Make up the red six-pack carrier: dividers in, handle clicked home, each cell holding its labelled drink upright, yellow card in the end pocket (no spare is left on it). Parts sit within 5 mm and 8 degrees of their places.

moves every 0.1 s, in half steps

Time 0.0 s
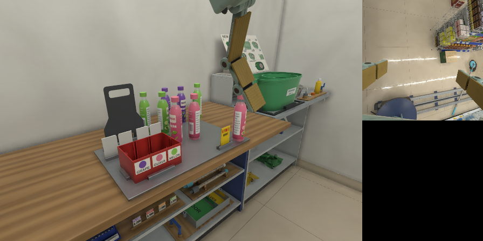C521 R549517310544589490544469415176e479332288

hold
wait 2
Re493502494
R500498500e489504489
Re485508486
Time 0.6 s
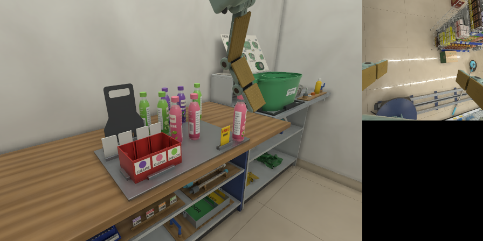C521 R548517310544589490544469415176e478333287

Re485508486
Re483510485
Re480512482
Re477514479
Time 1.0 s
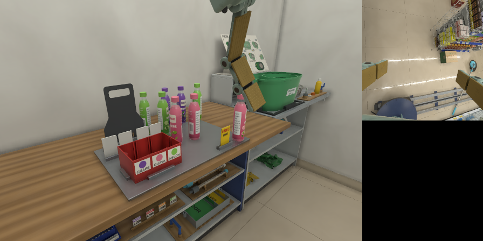C521 R549517310544589490544469415176e475335283

Re475516477
Re473518476
Re472520474
Re470522473
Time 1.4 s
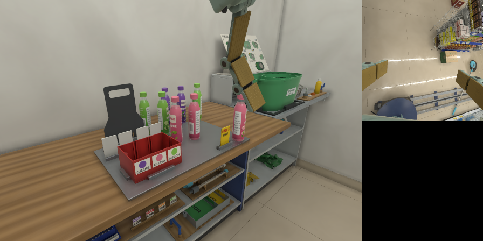C521 R548517310544589490544469415176e469338278

Re470524471
Re470526471
Re470526471
Re470528473
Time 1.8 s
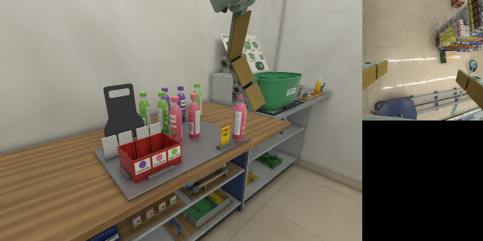C521 R548517310544589490544469415176e463343272

Re470530473
Re470530473
Re472530474
Re474532474
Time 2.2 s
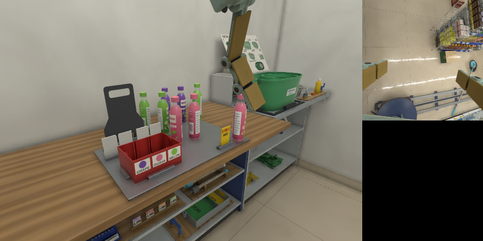C521 R548517310544589491544469415176e457350266

Re473532476
Re473532476
Re475534477
Re475534477
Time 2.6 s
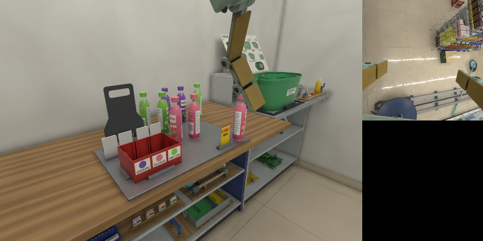C521 R548517310544589490544469415176e452356261

Re477534477
Re477534479
Re479536480
Re479536480
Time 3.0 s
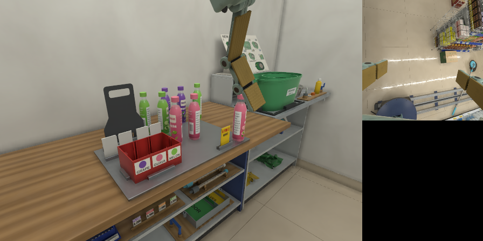C521 R548517310544589490544469415176e447363257

Re480534482
R500502500e485530486
Re489524489
Re492518492
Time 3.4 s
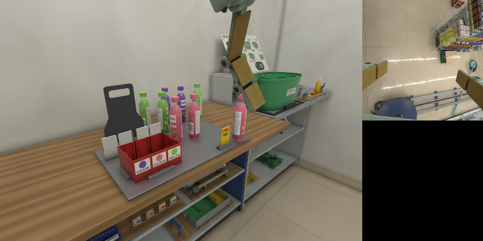C521 R548517310544589490544469415176e443369253

Re493516494
hold
Re497510497
hold
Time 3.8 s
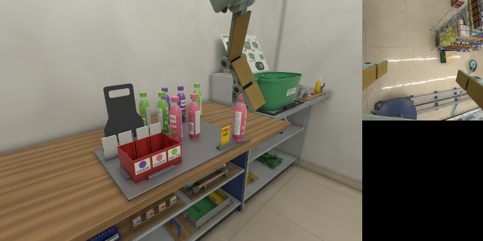C521 R548517310544589490544469415176e442372252

R500502500
hold
hold
R492504508504506499460
R481508518509514498460
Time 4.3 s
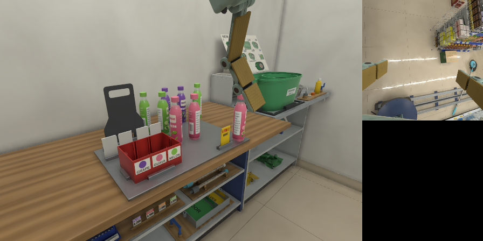C521 R548517311544589491542470414175e442372252

R467514529515522498460
R460518535519528499460
R454518541521530499460
R453518543523532500460
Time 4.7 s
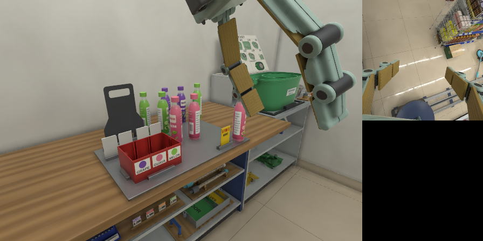C521 R540520318545589493525480405120e441372254

R453520543522532502460
R454520541522532502460
R453520543522532502460
R454518541522532502460
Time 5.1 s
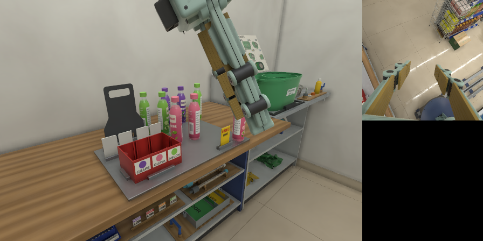C521 R531524326544590496501495400062e439373257

R453520543524532504471
R453520543524532504500
R454520541524532504500
R454520541522532504500
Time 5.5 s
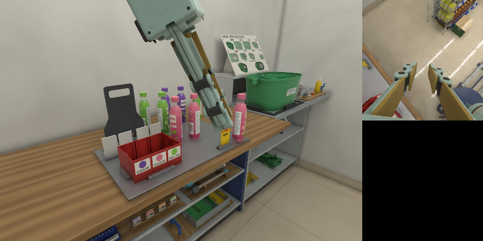C521 R522527334543590499480509402034e438373260

R454520541521532506500
R451520543521532506500
R451518543521532506500
R453518543521532506500
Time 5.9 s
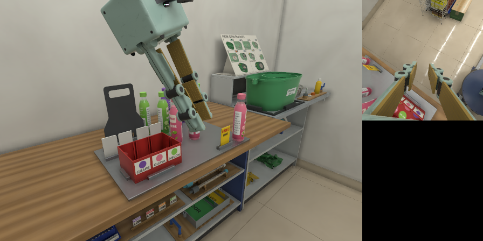C521 R511531344542591503455524414034e437374264

R455520544521534508500
R453520543521534508500
R453520543521534508500
R454518541521532508500
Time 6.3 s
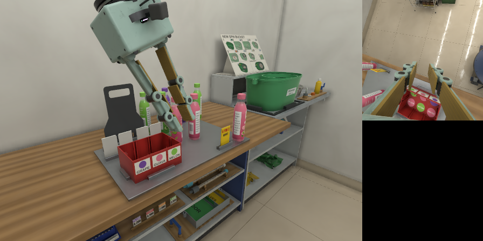C521 R503535352540591505437532429034e436375270

R454520541521532508500
R452520541521532508500
R453518543521534508500
R453518543520534510500
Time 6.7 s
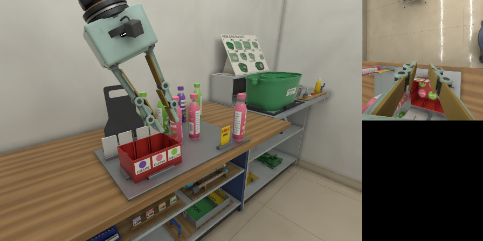C521 R492539361539592509419538455034e434376276

R453518543518534509500
R454520541518532509500
R453518543518532509500
R454518541518534511500
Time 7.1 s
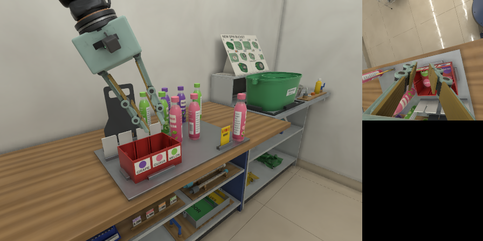C521 R482543370537592511410538481034e432378282

R453520543518534511500
R454520541518534511500
R451520543518534511500
R453520543518534511500
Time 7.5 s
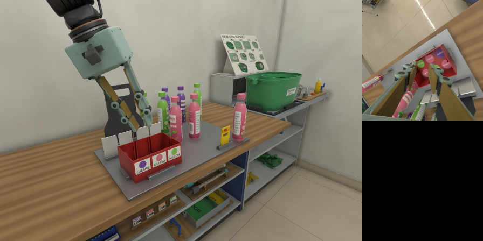C521 R472547379534593513406533509034e430381289

R453520543518532511500
R454518541516532510500
R454518541516534510500
R453520543515534512500
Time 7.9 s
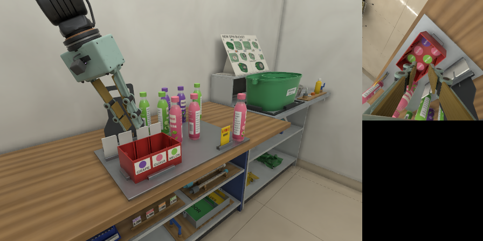C521 R462551388532594516410525536034e427384296

R452518541515534512500
R454520541515534512500
R453518543515534512500
R453518543515534512500
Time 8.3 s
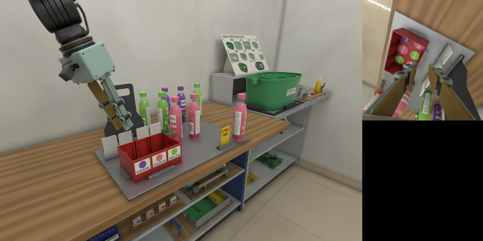C521 R454554395529594517419515557034e424387303

R454520541513534512500
R457522538513532512500
R467526530510524509500
R478526521509516506500
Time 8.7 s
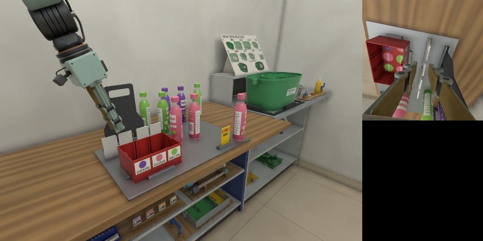C521 R445558404527595518435504576034e420391310

R489516511
hold
hold
hold
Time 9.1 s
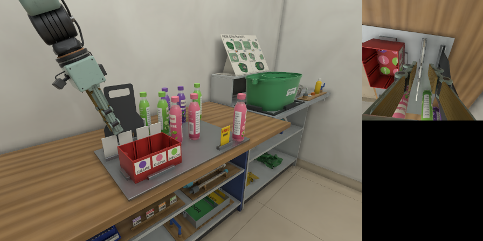C521 R443561406526595520438501579034e420392312

R502514494
R503528490
R504542493
R501544496
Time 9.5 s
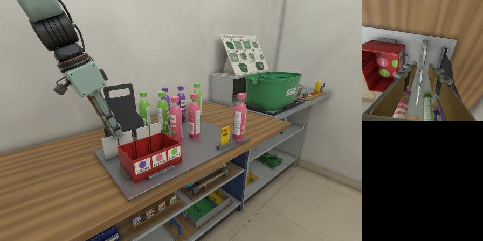C521 R443566405526595520438500579034e420393315

R500540500
R500532500
R500516500
hold
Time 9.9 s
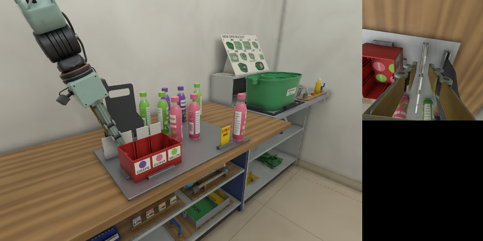C521 R443573405526595520438500578034e420396320

hold
R500500500499500502467
hold
hold
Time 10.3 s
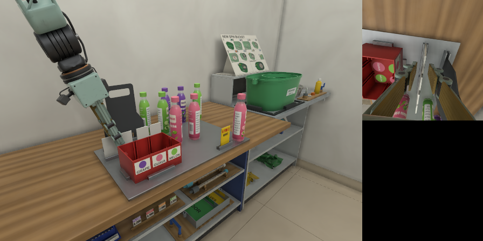C521 R443572405525595520438500579033e421396319

hold
hold
hold
R500498500
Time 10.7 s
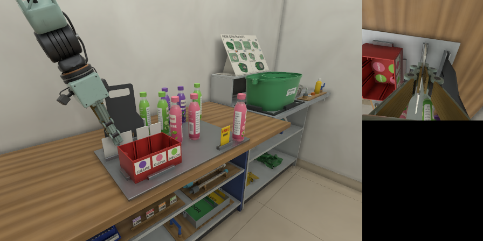C521 R443572405525595520438500578003e421396319

R500480500
R500458500
R501440496500494500500
R502438492500486500500
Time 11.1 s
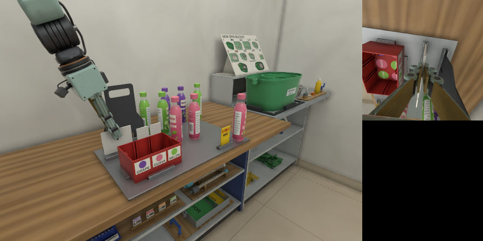C521 R443565404525595520437500577003e421393314

R506444487500478500500
R511454482500470500500
R515462483500464500500
R519466482500464500500
